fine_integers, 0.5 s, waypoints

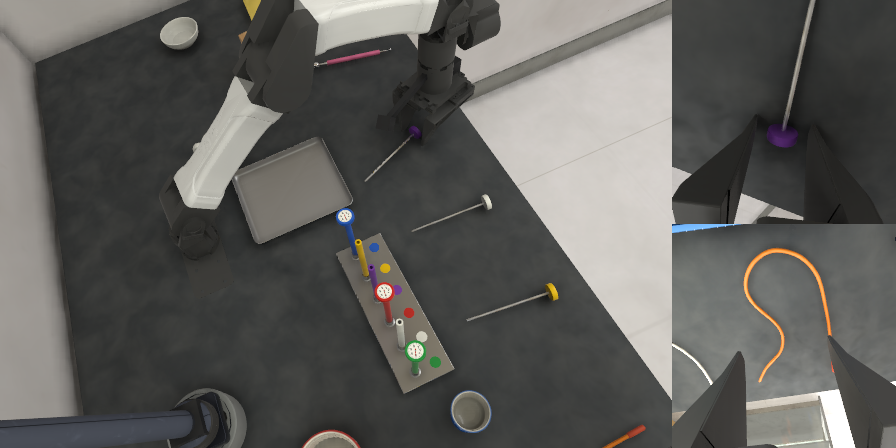R 397 -294 117, 0 2 -100, -3 100 2, 75. L 482 324 13, -4 -3 -100, -35 94 -1, 46. Camera 243 -157 723, 5 47 -88, 91 -38 -14
39747,-29409,11733,-434,31373,365,7500,48151,32374,1286,5436,-30464,271,4620

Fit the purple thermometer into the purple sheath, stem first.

39740,-29398,11723,-440,31377,366,7500,48300,32388,1547,5445,-30517,278,3921
